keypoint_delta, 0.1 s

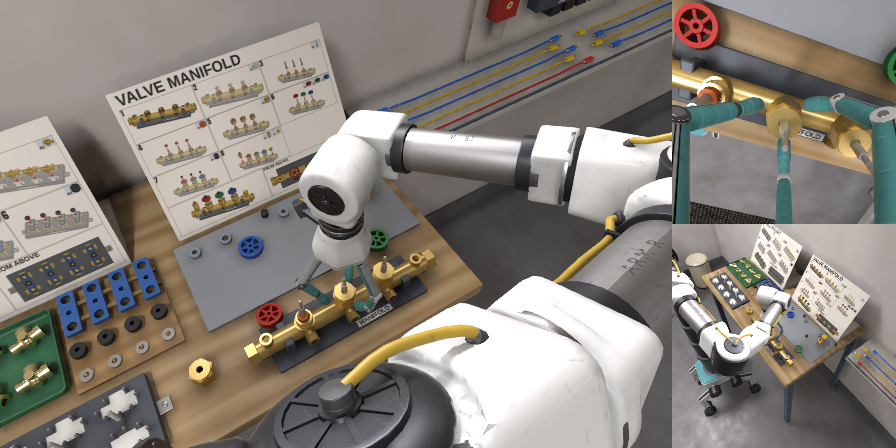R -9 702 363, 0 100 0, 95 0 31, 47, tips 0 -30 199, 26 15 199, -25 15 199. Base. Camera 769, -3 81 59, 100 3 0

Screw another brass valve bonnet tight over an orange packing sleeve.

R499500500522499479480499519t500504500i496498500m504498500 B500500500
